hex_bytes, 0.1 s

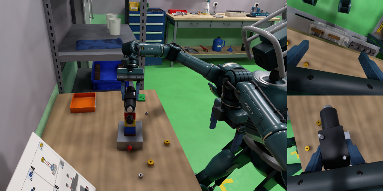R -41 433 776, 2 82 -57, -100 0 -4, 46. L 284 459 575, 0 100 0, 30 0 -95, 110. Base. Camera 646, 2 48 88, 100 -3 0

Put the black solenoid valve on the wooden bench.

83B8017AC800800800AC4800800800800800800000800800800
